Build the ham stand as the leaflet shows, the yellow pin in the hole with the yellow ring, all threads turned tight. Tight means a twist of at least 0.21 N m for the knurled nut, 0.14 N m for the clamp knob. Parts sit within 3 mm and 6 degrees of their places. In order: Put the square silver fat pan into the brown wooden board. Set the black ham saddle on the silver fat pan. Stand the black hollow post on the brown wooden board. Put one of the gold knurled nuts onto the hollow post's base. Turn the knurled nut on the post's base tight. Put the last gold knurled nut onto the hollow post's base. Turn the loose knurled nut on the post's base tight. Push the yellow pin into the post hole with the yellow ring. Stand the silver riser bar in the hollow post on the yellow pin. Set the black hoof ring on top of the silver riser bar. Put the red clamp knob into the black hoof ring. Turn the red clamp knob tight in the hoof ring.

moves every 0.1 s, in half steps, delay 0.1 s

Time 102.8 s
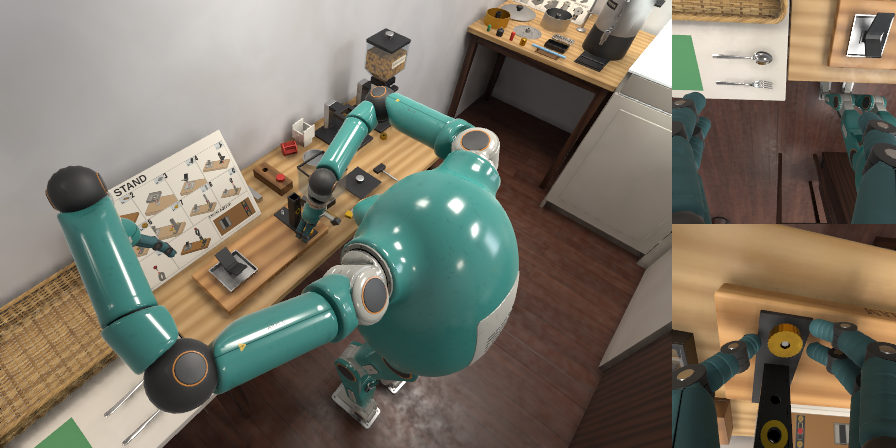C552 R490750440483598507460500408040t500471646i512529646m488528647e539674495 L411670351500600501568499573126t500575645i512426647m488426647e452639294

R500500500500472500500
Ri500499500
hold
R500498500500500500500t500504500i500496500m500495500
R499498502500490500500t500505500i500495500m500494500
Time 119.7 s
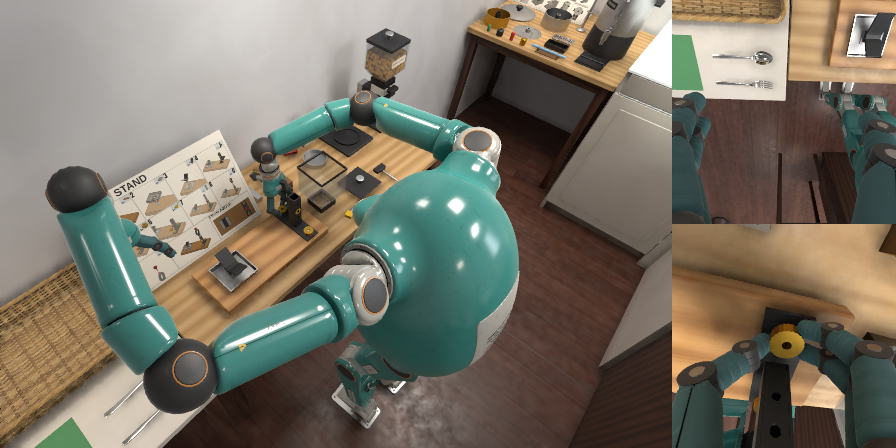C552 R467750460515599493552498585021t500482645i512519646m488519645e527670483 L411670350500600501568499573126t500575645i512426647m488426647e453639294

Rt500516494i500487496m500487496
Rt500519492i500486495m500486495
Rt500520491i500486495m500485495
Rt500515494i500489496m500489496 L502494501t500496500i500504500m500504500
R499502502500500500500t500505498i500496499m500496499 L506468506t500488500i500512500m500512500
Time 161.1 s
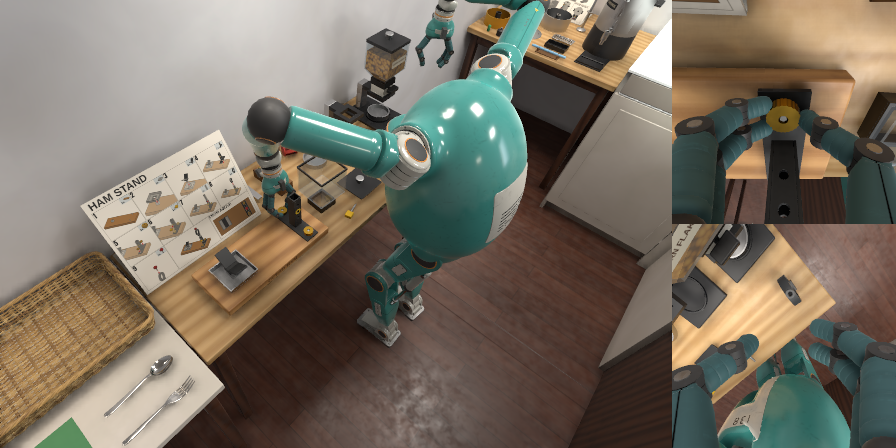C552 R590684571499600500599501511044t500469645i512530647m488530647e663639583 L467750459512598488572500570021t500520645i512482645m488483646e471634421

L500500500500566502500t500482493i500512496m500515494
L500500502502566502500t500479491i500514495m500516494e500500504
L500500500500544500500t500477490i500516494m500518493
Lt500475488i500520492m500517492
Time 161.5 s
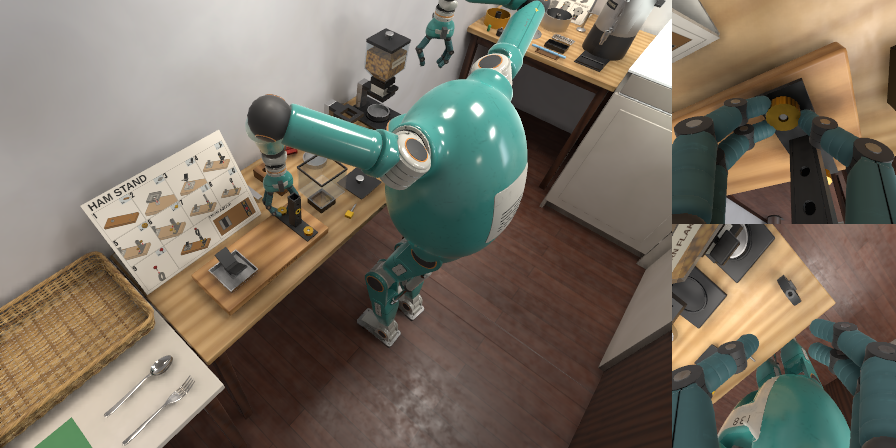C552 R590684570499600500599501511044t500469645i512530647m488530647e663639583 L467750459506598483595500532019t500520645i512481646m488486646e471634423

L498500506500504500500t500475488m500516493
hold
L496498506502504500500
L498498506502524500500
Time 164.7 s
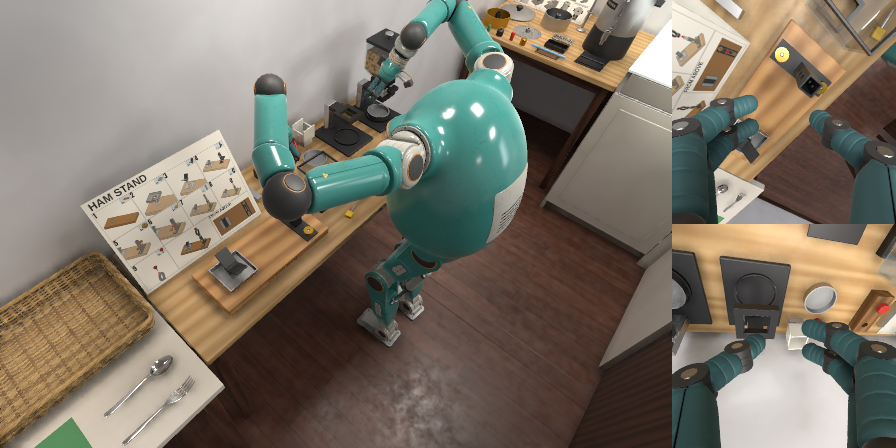C552 R539699540462592510450489414031t500475645i512523646m488524646e604649596 L468693452500600500599500489044t500531646i512470647m488470647e481645380

L500484496
L498500500
hold
hold
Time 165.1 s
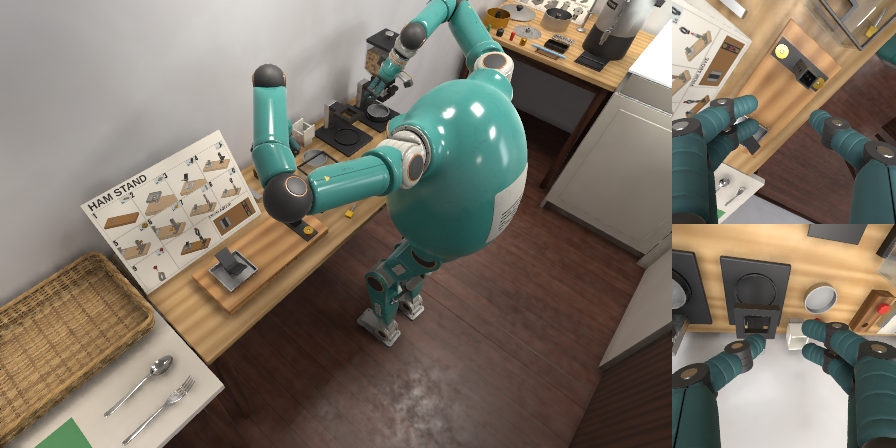C552 R539699541462592510451489414031t500475645i512523646m488524646e604649596 L468689451500600500599500489044t500531646i512470647m488470647e482646379

hold
L500500502
hold
R500500502
hold
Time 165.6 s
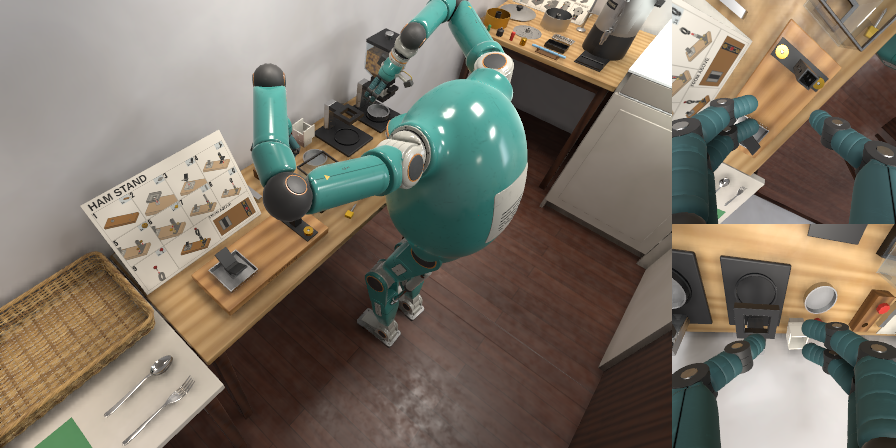C552 R539699541462592510451489414031t500475645i512523646m488524646e604649596 L468689451500600500599500489044t500531646i512470647m488470647e482645379

hold
hold
B499501500
B497505500
L500500498502500500500 B494511500
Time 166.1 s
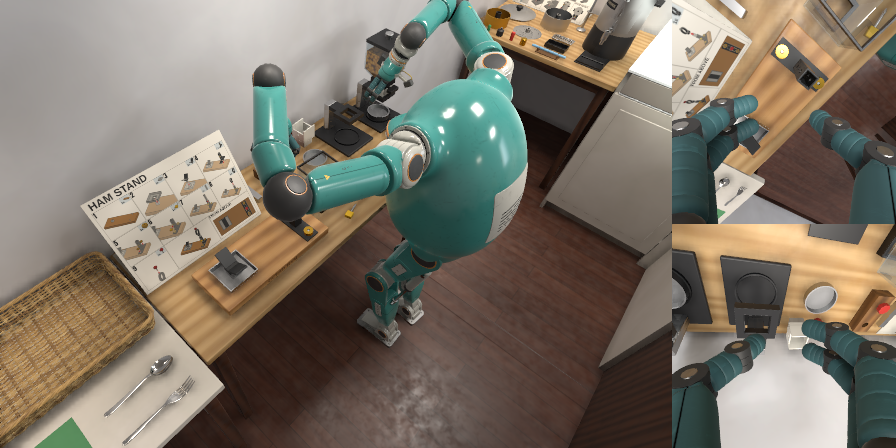C552 R539699541462592510451489414031t500475645i512523646m488524646e604649596 L468689451500600500599500489044t500531646i512470647m488470647e482645379

B491516501
B488520501
L500500498 B486524501
B484528501
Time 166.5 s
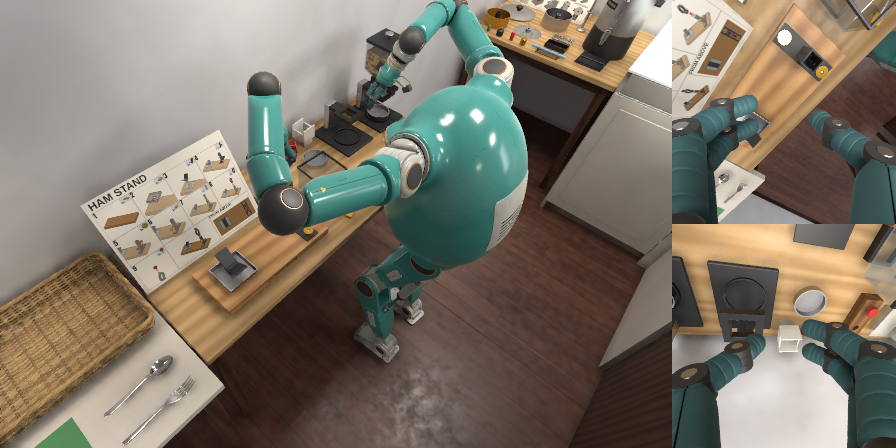C552 R537699532462592510451489414031t500475645i512523646m488523646e602649589 L466689442500600500599500490044t500531646i512470647m488470647e480646371

B482531501
B481533501
B480535502
B479536502
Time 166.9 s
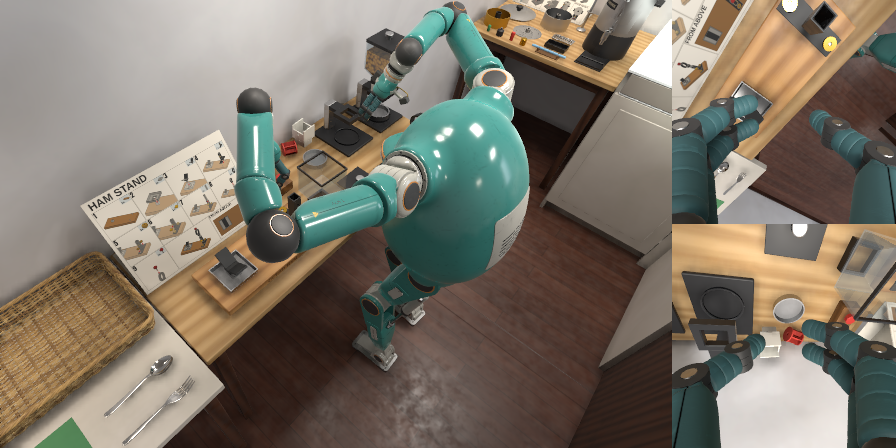C552 R533699516462592510451489413031t500475645i512523646m488523646e598649574 L462689427500600500599500490044t500531646i512470647m488470647e477646356

B478537501
B479537501
B479536502
B480535502
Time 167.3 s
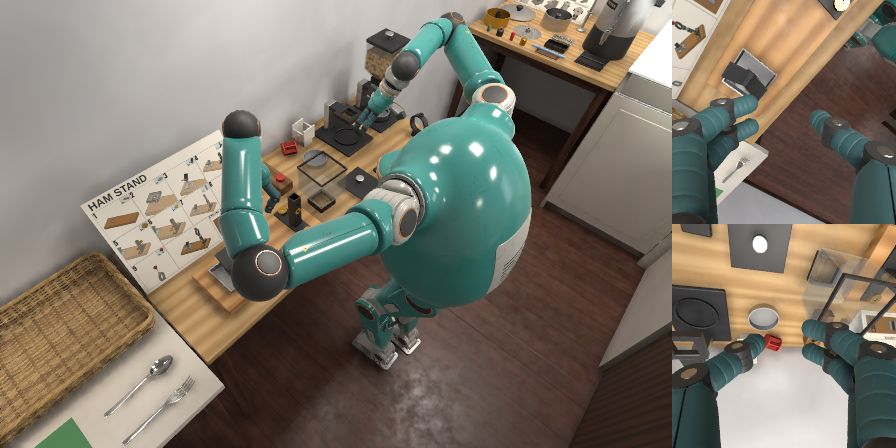C552 R528699498462592510451489413031t500475645i512523646m488523646e593649556 L458689408500600501600500490044t500531646i512470647m488470647e473646338

B481533501
B482530501
B484527501
B487524501
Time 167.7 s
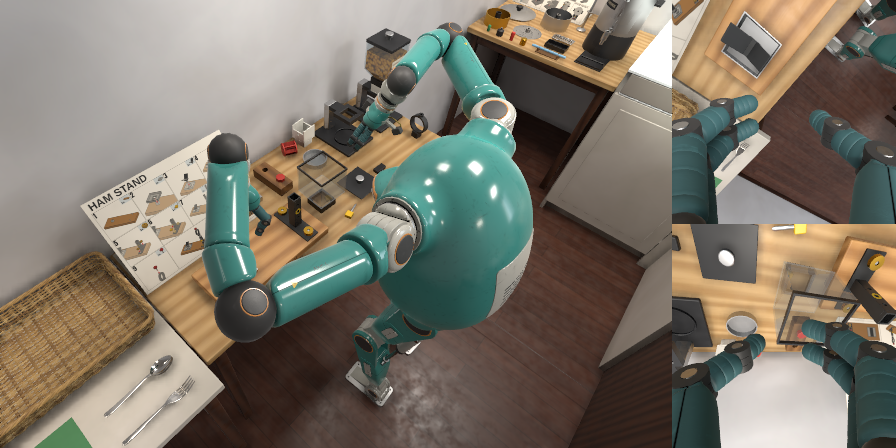C552 R524699482462592510452489413031t500475645i512523646m488523646e589649540 L454689391500600501600500491044t500531646i512470647m488470647e469646321

R500500502 B489520501
B491515501
B494510500
B497506500
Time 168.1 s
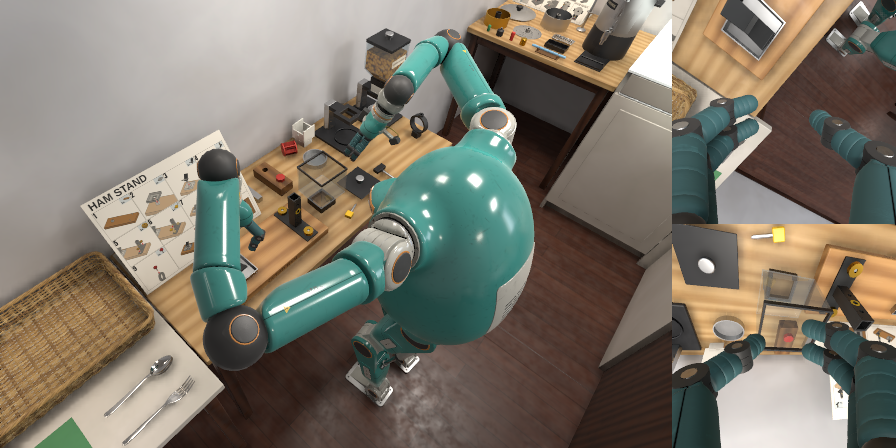C552 R522699472462592510452489413031t500475645i512523646m488523646e586649530 L452689382500600501600500491044t500531646i512470647m488470647e467646311

hold
hold
hold
hold
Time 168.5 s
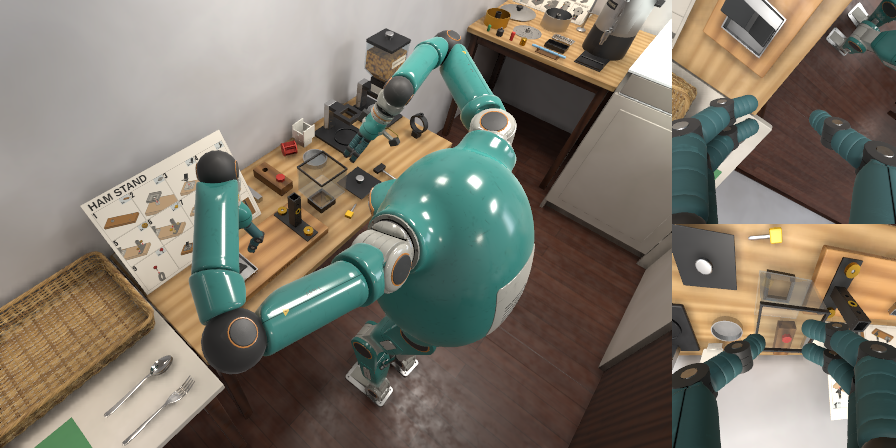C552 R521699472462592509452489413031t500475645i512523646m488523646e585649528 L451689381500600500600500491044t500531646i512470647m488470647e467646309

hold
hold
hold
hold
R502536494495502488500
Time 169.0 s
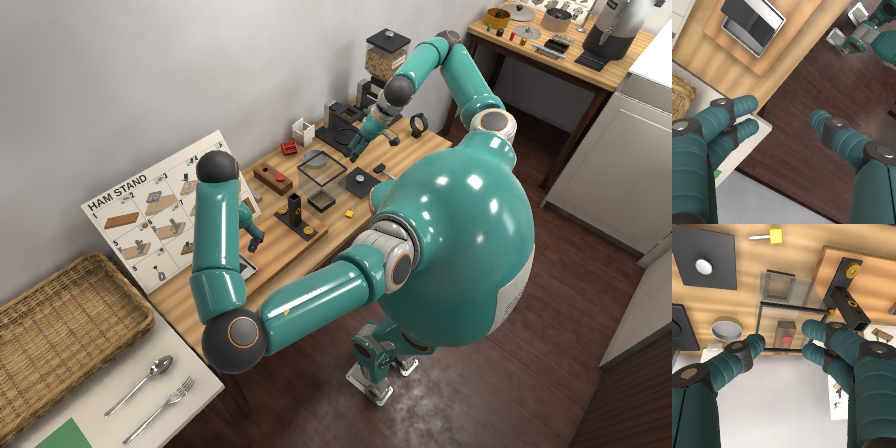C552 R522699472462592509452489413031t500475645i512523646m488523646e585649528 L452689381500600500600500491044t500531646i512470647m488470647e467646309

R503572488493504478500
R501592488493504476500
R500598490495502482500
R502604494
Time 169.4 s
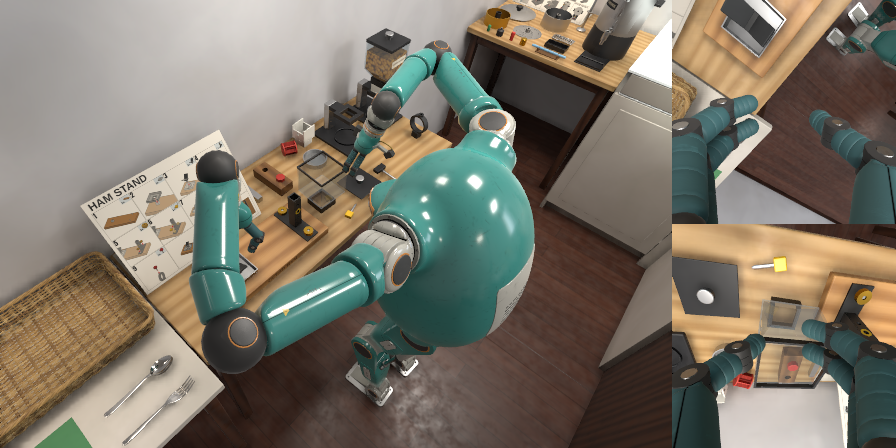C552 R522717469477597506449493415031t500475645i512523646m488523646e578660527 L451689381500600500600500491044t500531646i512470647m488470647e467646309

R502606498500500504500
R500604504505500514500
R498596510507500518500
R495584514505498520500
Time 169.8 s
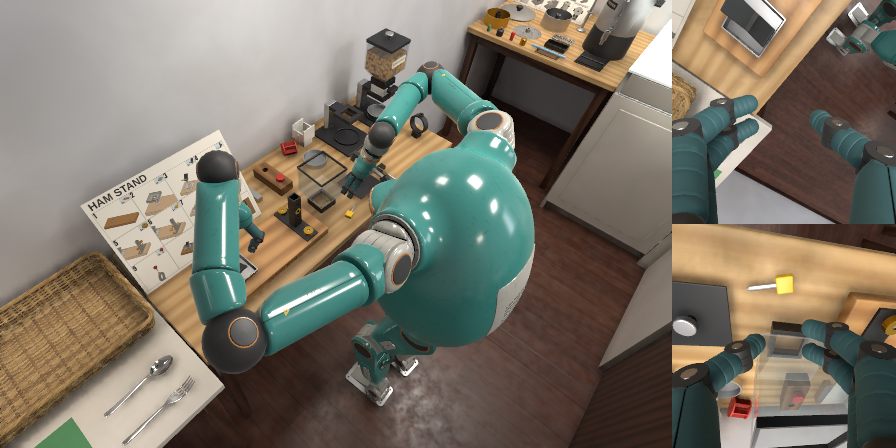C552 R522737470472596508449492414031t500475645i512523646m488524646e579673527 L452689381500600500600500491044t500531646i512470647m488470647e467646309

R493570514505498518500
R495540510
R498512504502500504500
hold
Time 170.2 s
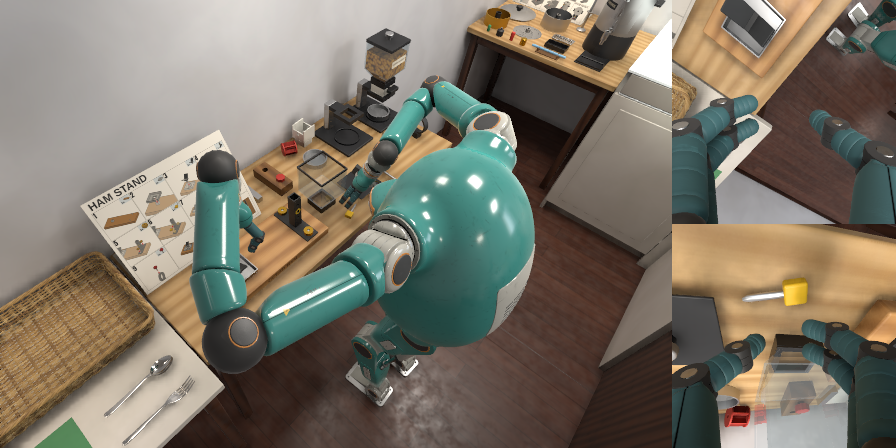C552 R521749472463592510451489414031t500475645i512523646m488524646e585684527 L452689381500600500600500491044t500531646i512470647m488470647e467646309

hold
R494518506
R489538511498500502500e506512498
R485540511e504514498
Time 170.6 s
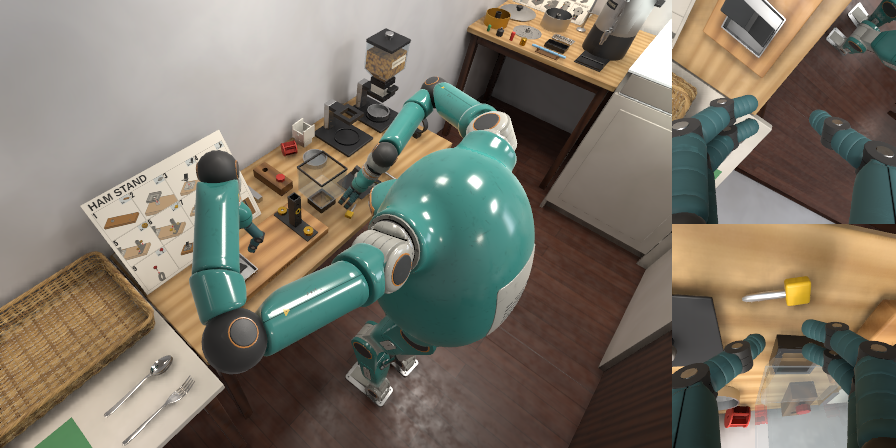C552 R520752473462592510451489414031t500475645i512523646m488524646e585685527 L452689381500600500600500491044t500531646i512470647m488470647e467646309

R485532511
R488526507
R492520504
R496514500
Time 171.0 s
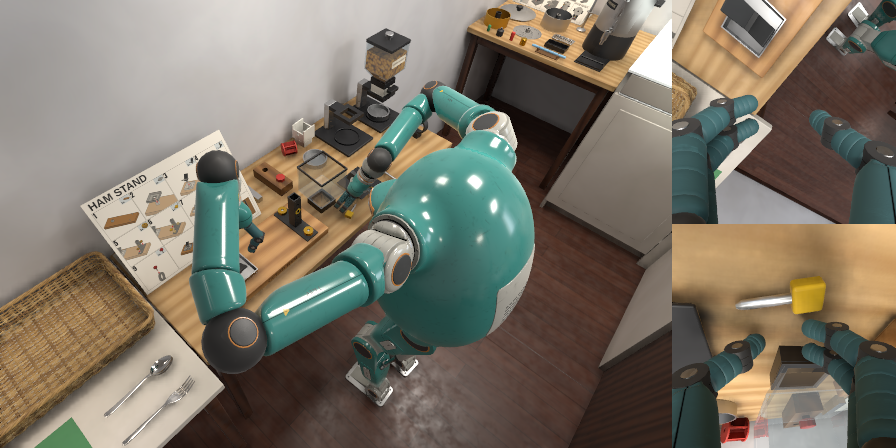C552 R517759475462592509451488414031t500475645i512523646m488524646e586688526 L452689381500600500600500491044t500531646i512470647m488470647e467646309

R500510500
R506508496
R514506493t500500501
R517506489
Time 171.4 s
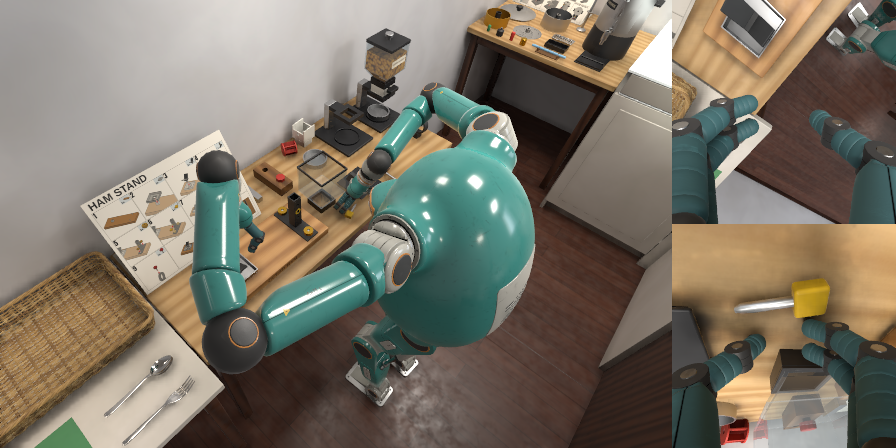C552 R518760475461592510451489413031t500476645i512523646m488524646e586689526 L452689381500600500600500491044t500531646i512470647m488470647e467646309

R519506489
R521506489
R522506491
R518506491t500497501
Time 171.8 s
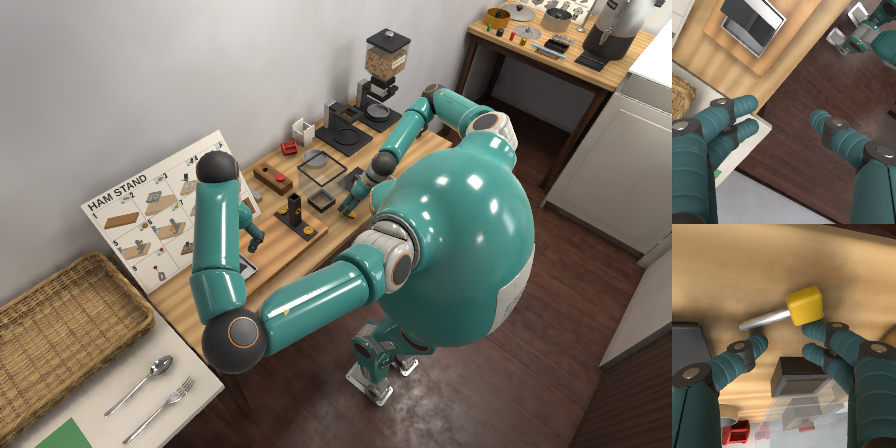C552 R521760473461592510451489413029t500478645i512523646m488524646e587690526 L452689381500600500600500491044t500531646i512470647m488470647e467646309

R516504491
R510498496t500496501
R504486500
R500468500t500496501
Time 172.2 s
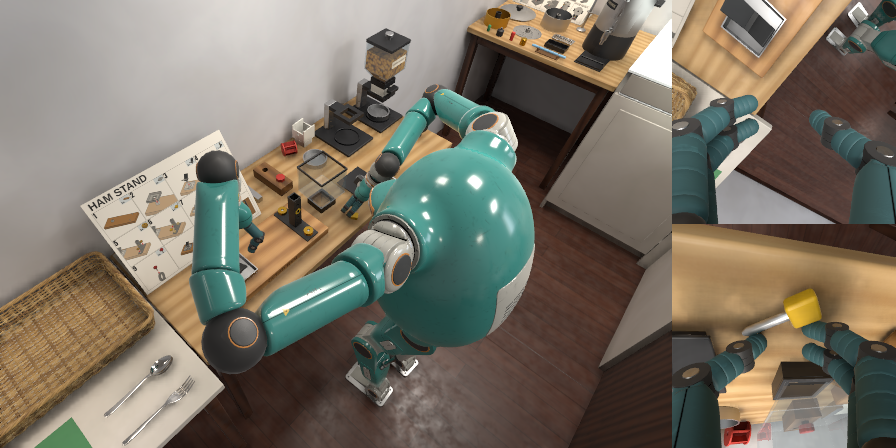C552 R523759472462592510451489414032t500475646i512523646m488524646e588690526 L452689381500600500600500491044t500531646i512470647m488470647e467646309

R502460498498506498500t500500501
R504470492492534490500t500501499
R505486486483562485500t500502499
R507494484479576481500e463526480
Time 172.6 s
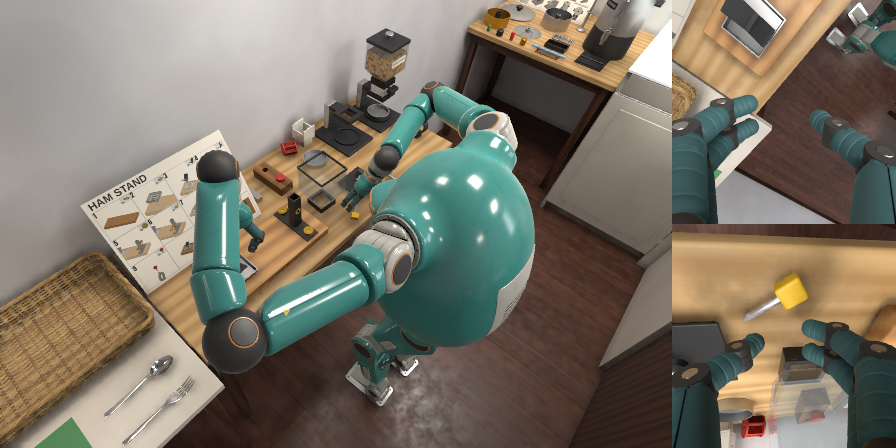C552 R524752470470595512431487429032t500475645i512523646m488524646e583690525 L452689381500600500600500491044t500531646i512470647m488470647e467646309

R507496484477578481500e469524482
R505494484477578481500
R507494486477578481500
R507494486479578481500
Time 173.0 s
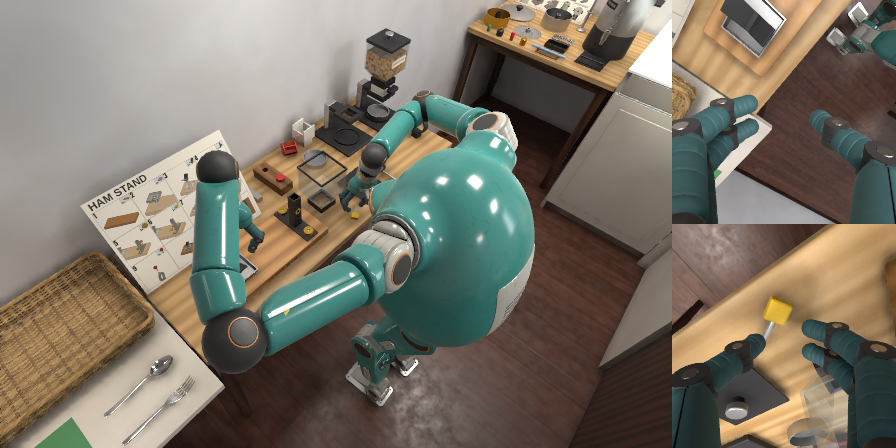C552 R526752467488599508404490475031t500475645i512523646m488524646e579694522 L452689381500600500600500491044t500531646i512470647m488470647e467646309

R507496488481574483500
R504498492487546489500
R500498498496516496500
R500500500
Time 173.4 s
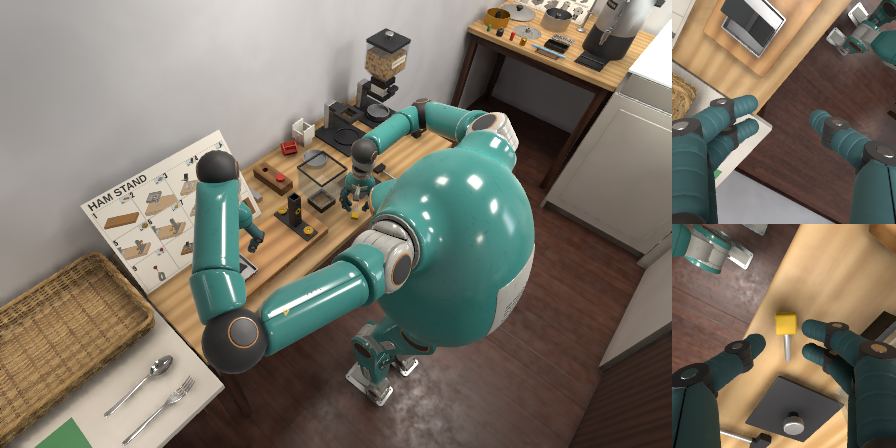C552 R527751465500600500402500518031t500475645i512523646m488524646e578699519 L452689381500600500600500491044t500531646i512470647m488470647e467646309

hold
hold
hold
R496528500500502500500i500501500
R494554500
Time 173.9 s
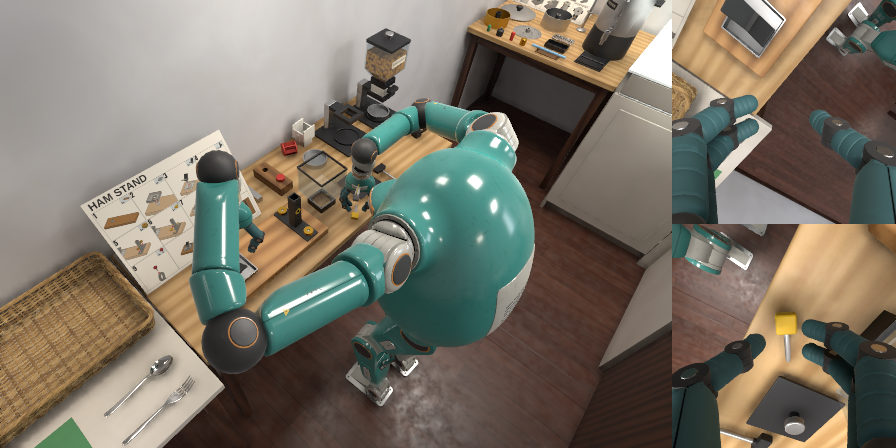C552 R527751465500600500402500518031t500475645i512523646m488524646e578699519 L452689381500600500600500491044t500531646i512470647m488470647e467646309

R498552500
R500534500
R500516500
R500506500
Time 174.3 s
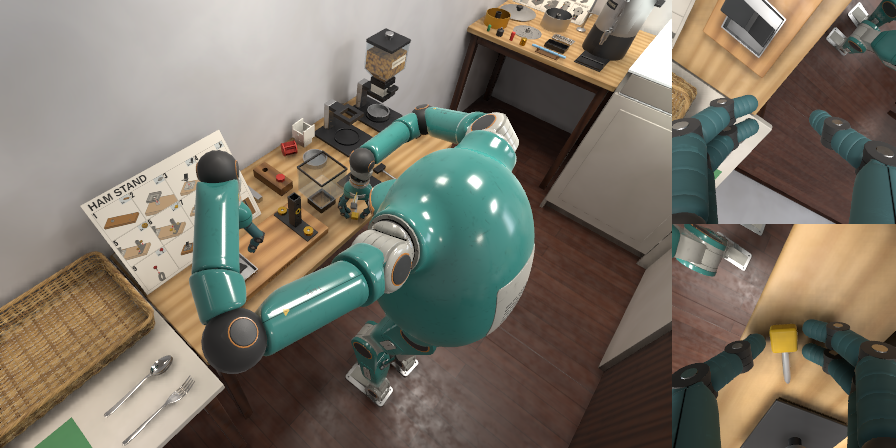C552 R527760465500600500402500519032t500475645i512524646m488524646e580704517 L452689381500600500600500491044t500531646i512470647m488470647e467646309

Rt500499500
hold
Rt500503500i500497500m500497500
Ri500496501m500496501
hold
Rt500504500i500495500m500495500
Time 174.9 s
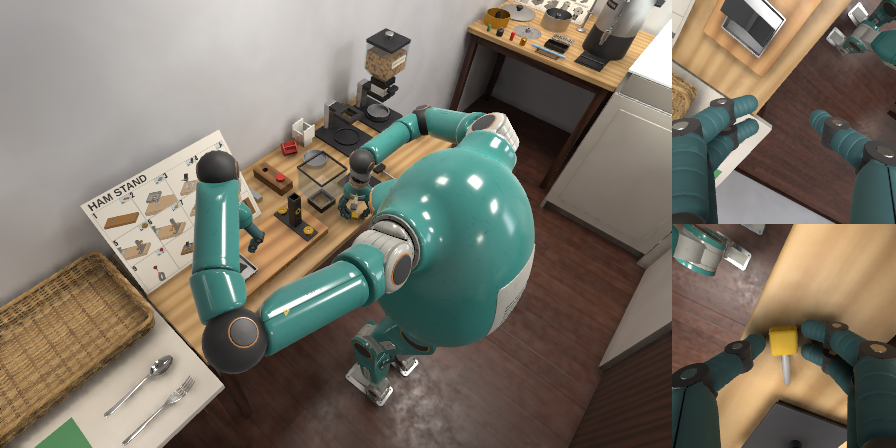C552 R527761465500600500402500518029t500476645i512522646m488522646e580704517 L452689381500600500600500491044t500531646i512470647m488470647e467646309

Rt500504501i500495500m500495500
R504504500i500494500m500495500
Rt500499500i500495500m500495500
Rt500507498i500494498m500494498
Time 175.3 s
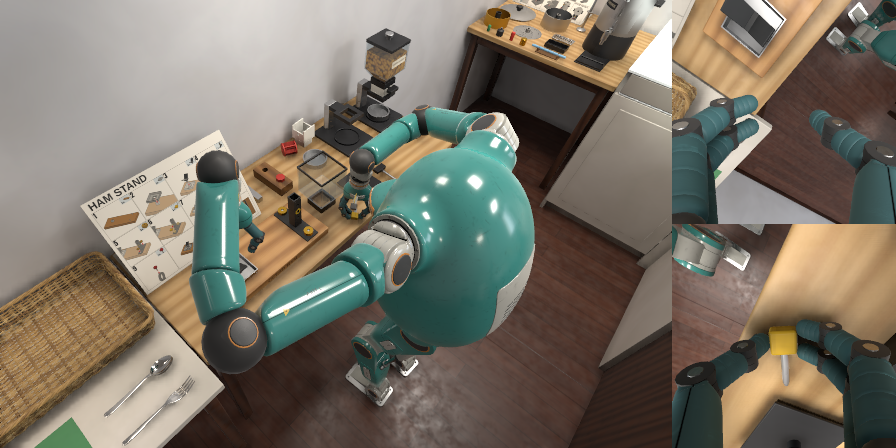C552 R526760465499600500402499518022t500479646i512517647m488518647e580704517 L452689381500600500600500491044t500531646i512470647m488470647e467646309

Rt500515494i500489495m500489495
Rt500522490i500485493m500485493
hold
Rt500521491i500485494m500485494
hold
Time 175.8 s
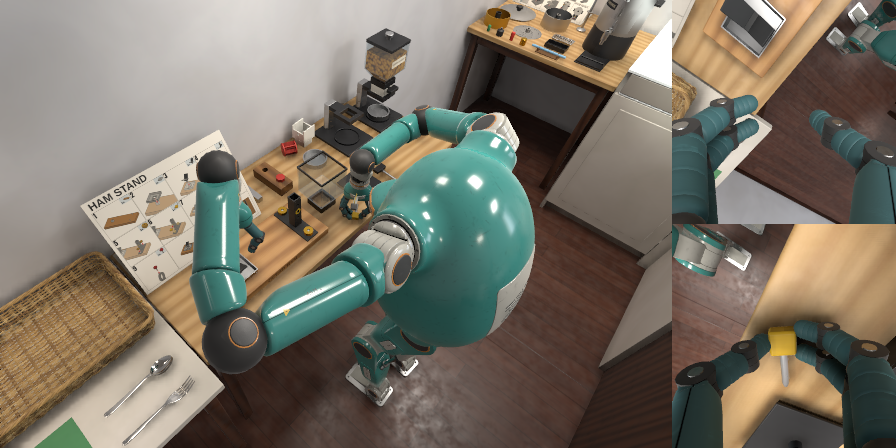C552 R527761465500600500402500518018t500481645i512516646m488516646e580704517 L452689381500600500600500491044t500531646i512470647m488470647e467646309

hold
R498468498500494500500
R492434490500484500500
R470420469500466500500
R449426444500448500500
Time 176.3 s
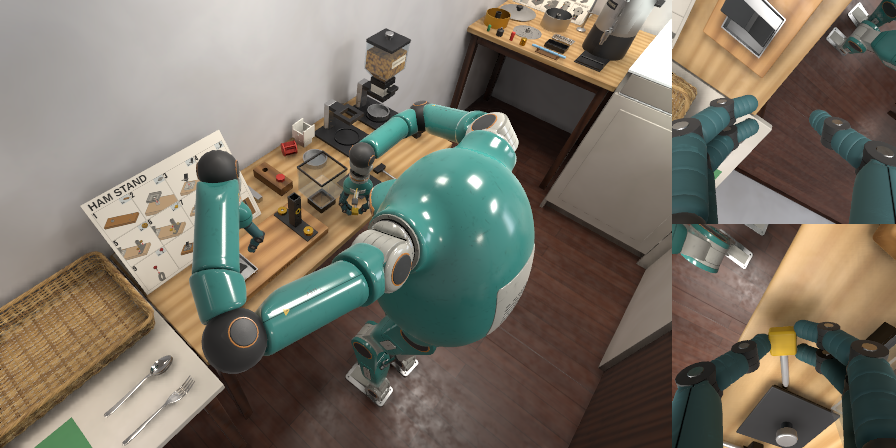C552 R524750462500600500400500505018t500481645i512516646m488517646e573699517 L452689381500600500600500491044t500531646i512470647m488470647e467646309

R434436427500442500500
R426444424500442500500e391438451
R420446430500438500500e399420449
R417448440500436500500e415430444
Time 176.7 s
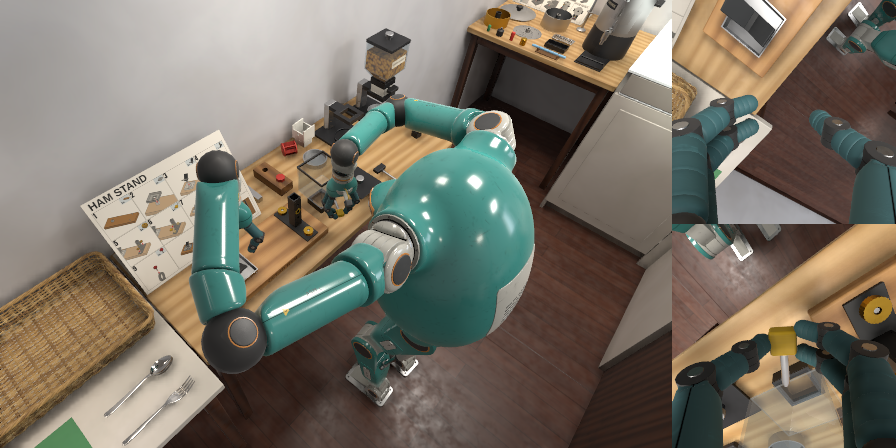C552 R508737446500600500408500461018t500481645i512516646m488517646e550686507 L452689381500600500600500491044t500531646i512470647m488470647e467646309

R417462446500440500500
R424482454500448502500
R450510470500464502500
R480534491500482502500
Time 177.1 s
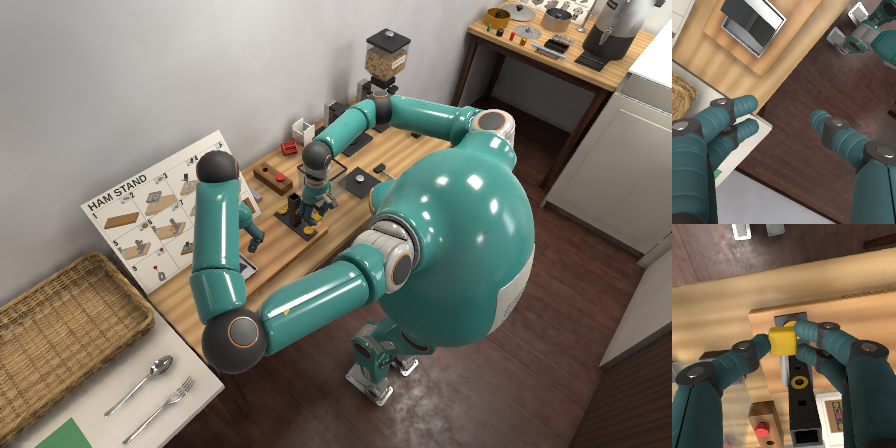C552 R493732437500600500427500431018t500481645i512516646m488517646e539679497 L451689381500600500600500491044t500531646i512470647m488470647e467645309

R496528500498492502500
hold
R502502500500500500500
hold
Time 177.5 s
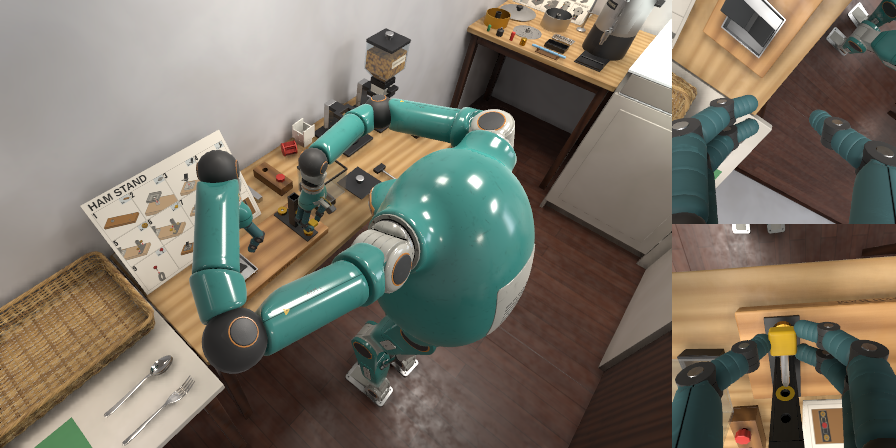C552 R492736437500600500431500427018t500481645i512516646m488517646e539681495 L452689381500600500600500491044t500531646i512470647m488470647e467646309

R500500502
R494500508
R491500512
R492500508498500500500
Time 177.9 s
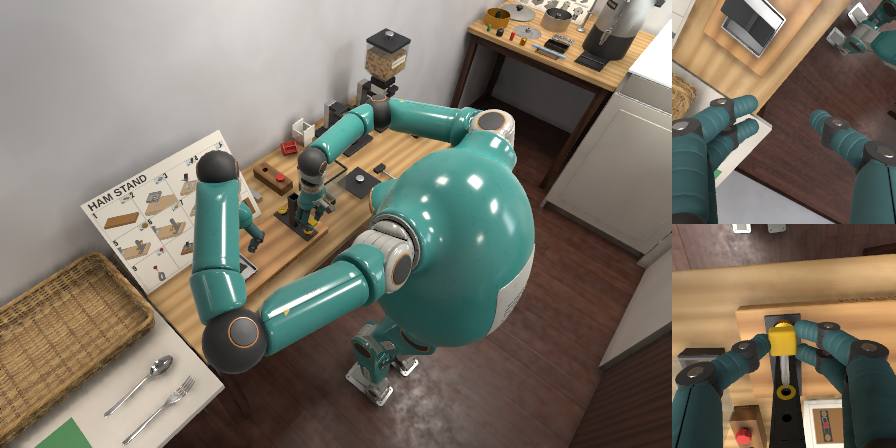C552 R492736438500600500431500427018t500481645i512516646m488517646e539681495 L452689381500600500600500491044t500531646i512470647m488470647e467646309

hold
hold
hold
R500498502500500498500
R496498504
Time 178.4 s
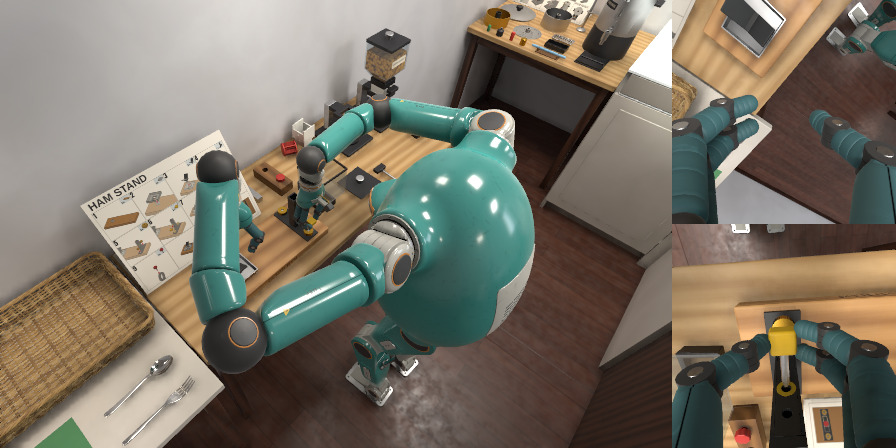C552 R491736438500600499431499427018t500481645i512516646m488517646e539681496 L452689381500600500600500491044t500531646i512470647m488470647e467646309

R492498506
R490500508
R492500506
hold
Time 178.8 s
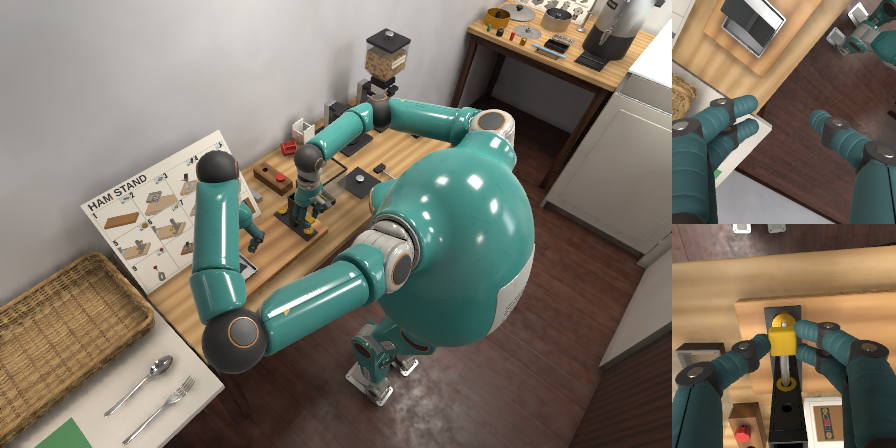C552 R490736440501600499431500427018t500481645i512516646m488517646e539681496 L452689381500600500600500491044t500531646i512470647m488470647e467646309

R500500500
hold
R498500502
R485500515
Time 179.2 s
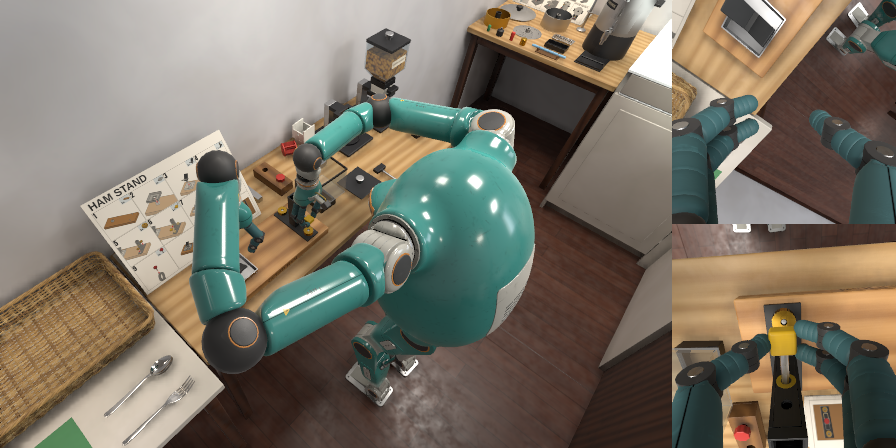C552 R489736440501600499431500427018t500481645i512516646m488517646e539681496 L452689381500600500600500491044t500531646i512470647m488470647e467646309

R471500527
R473500525
R485500515
R494500506
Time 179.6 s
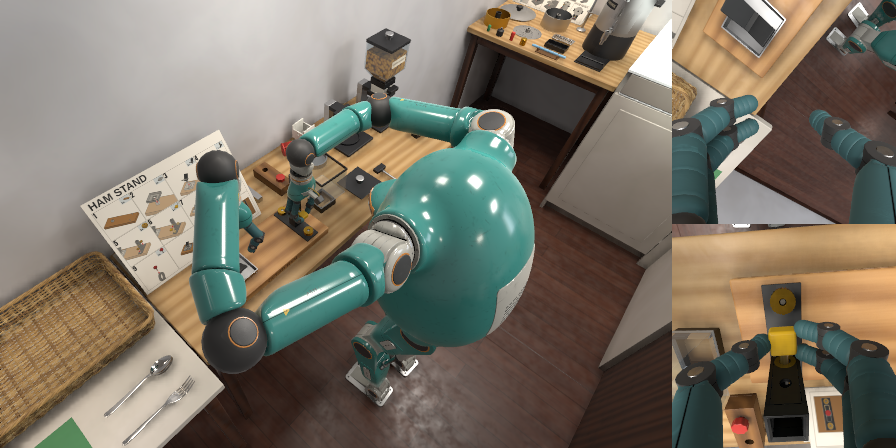C552 R485736445501600499431500427018t500481645i512516646m488517646e539680496 L452689381500600500600500491044t500531646i512470647m488470647e467646309

hold
hold
Rt500511497i500492498m500492498
Rt500499500i500499500m500499500
Rt500499500i500501500m500501500
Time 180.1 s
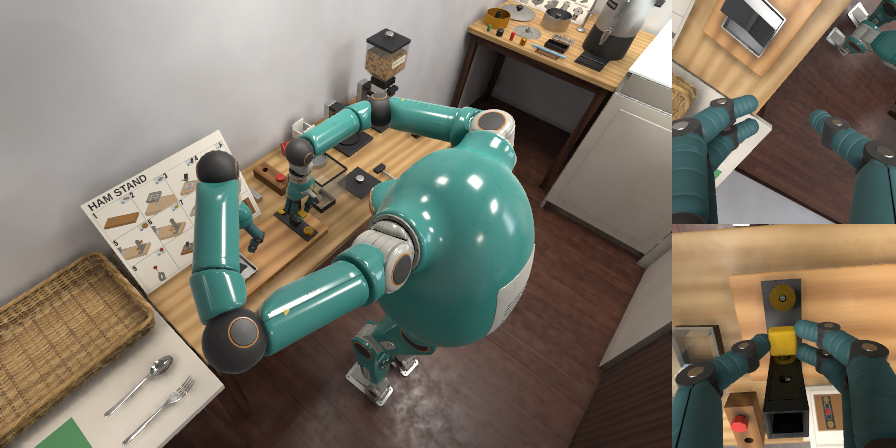C552 R484736445501600499431500427019t500481645i512517647m488517646e539680496 L452689381500600500600500491044t500531646i512470647m488470647e467646309

Rt500498500i500503500m500502500
Rt500497499i500504499m500504499
hold
Rt500498500m500503500
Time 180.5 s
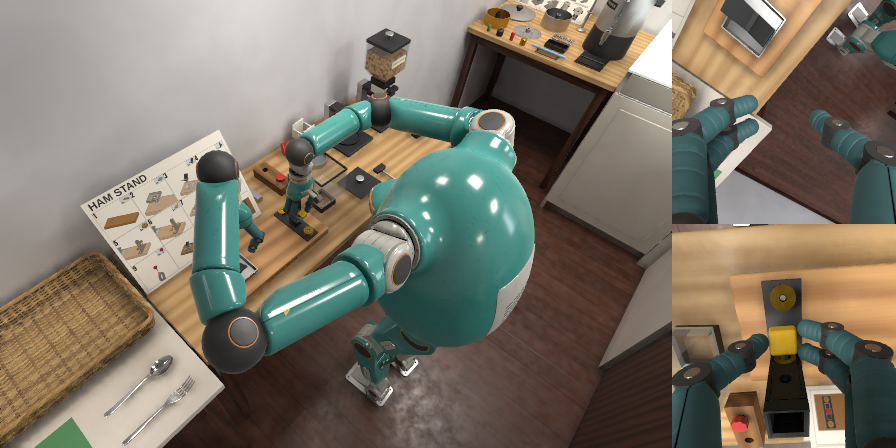C552 R484736445501600499431500427027t500477644i512521646m488521646e539680496 L452689381500600500600500491044t500531646i512470647m488470647e467646309

Ri500503501m500503501
Rt500499501i500503501
Rt500499501
R509500490m500501500
R525500473t500499500i500501500m500501500
R520502461
